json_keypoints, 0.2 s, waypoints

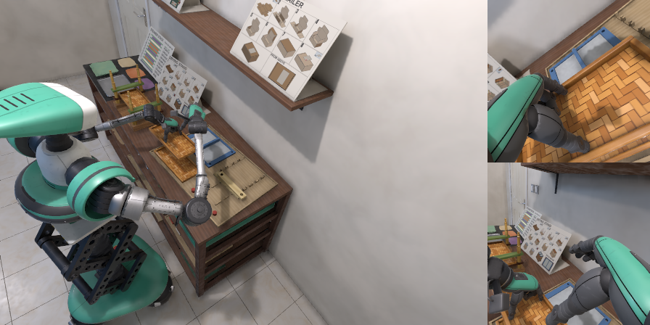R 531 -55 393, 10 64 -76, 84 36 41, 96, tips 15 -12 123, 21 106 124, 4 106 125, -13 107 122, -28 104 102. L 551 83 169, -1 -2 -100, -99 15 1, 56, tips 17 0 126, 16 -100 125, 7 -43 74, -10 -40 66, -22 -39 60. Base. Camera -162 -817 1191, 59 36 -72, 62 -78 12
{"right": {"points": [518.2, -131.1, 484.4, 482.1, -75.6, 368.7, 579.3, -34.1, 416.5], "thumb": [15.0, -12.1, 123.0], "index": [21.1, 105.7, 124.2], "middle": [4.0, 106.4, 125.3], "ring": [-12.5, 106.7, 121.6], "little": [-28.1, 104.4, 102.2]}, "left": {"points": [552.4, 84.7, 288.6, 513.8, 88.5, 168.8, 589.1, 76.9, 168.4], "thumb": [16.6, -0.4, 126.2], "index": [15.5, -100.0, 125.5], "middle": [6.6, -43.1, 74.3], "ring": [-10.2, -40.3, 66.2], "little": [-21.7, -38.9, 59.6]}, "base": [0.0, 0.0, 0.000]}

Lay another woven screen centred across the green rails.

{"right": {"points": [517.8, -131.1, 484.5, 481.8, -75.6, 368.8, 579.0, -34.1, 416.5], "thumb": [14.9, -12.0, 123.1], "index": [21.1, 105.6, 124.3], "middle": [3.9, 106.3, 125.3], "ring": [-12.6, 106.7, 121.6], "little": [-28.2, 104.3, 102.2]}, "left": {"points": [565.4, 136.2, 372.7, 507.2, 142.5, 253.1, 621.3, 126.1, 252.2], "thumb": [16.4, 35.9, 110.6], "index": [15.7, -134.1, 106.2], "middle": [6.6, -43.2, 73.9], "ring": [-10.2, -40.4, 66.3], "little": [-21.5, -38.9, 59.6]}, "base": [0.0, -0.4, 0.000]}
